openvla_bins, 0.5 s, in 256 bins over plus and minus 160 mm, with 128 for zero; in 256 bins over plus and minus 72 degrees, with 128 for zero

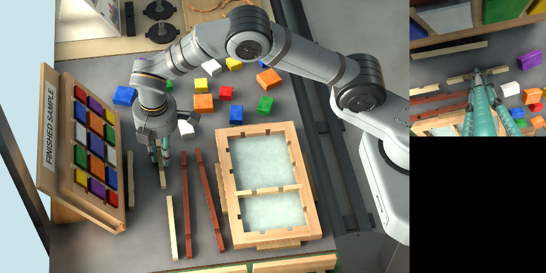R -107 50 1629, 3 60 80, -62 -62 48, 19. Base. Camera 1351, -2 -60 -80

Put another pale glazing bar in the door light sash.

172 111 95 125 107 106 19 128 128 128
